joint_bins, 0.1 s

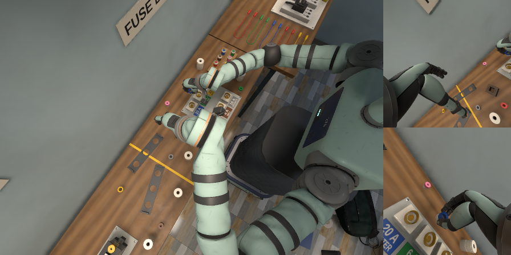R joints 69 13 -52 76 55 -104 88, 578 31 86, 1 -11 -99, 100 9 0, 16, tips 12 24 104, 18 51 105, 4 53 105. L joints 81 86 -47 117 110 -98 83, 489 276 323, 0 0 -100, -100 0 0, 81, tips 13 10 103, 18 -89 104, 3 -90 105. Torso joints 250. Base. Camera 370 397 860, 14 -27 -95, -86 -51 2

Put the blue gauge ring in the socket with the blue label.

129 122 127 127 128 121 134 2 128 128 128 128 129 128 128 129 128 128 128 128 128 128 128 128 255 128 128 128 128 128 128 128 128 128 128 128 128 128
